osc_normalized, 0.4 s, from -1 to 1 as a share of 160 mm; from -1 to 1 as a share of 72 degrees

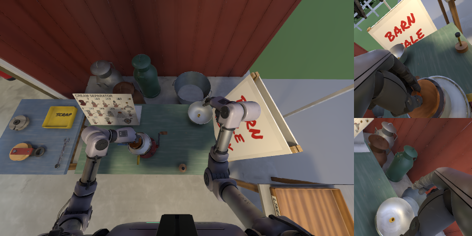R 480 -189 394, 0 0 -100, 87 50 0, 96, tips 15 -12 123, 26 105 124, 5 106 125, -16 106 122, -40 102 103. L 340 250 296, 0 0 -100, -26 97 0, 5, tips 15 -35 124, 21 -56 125, 5 -55 126, -12 -43 56, -28 -40 51. Base. Head 0 69. Camera 216 0 987, 36 0 -93, 0 -100 0

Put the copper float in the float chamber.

[0.000, 0.000, 0.000, 0.000, 0.000, 0.000, -1.00, 0.000, 0.000, 0.000, 0.000, 0.000, 0.000, 0.000, 0.000, 0.000, 0.000, 0.000, 0.000, 0.000, 0.000, 0.000, 0.001, -0.006, -0.185, 0.000, 0.000, 0.000, 1.00, 0.000, 0.000, 0.000, 0.000, 0.000, 0.000, 0.000, 0.000, 0.000, 0.000, 0.000, 0.000, 0.000, 0.000, 0.000, 0.000, 0.000, 0.000, 0.000, 0.000]
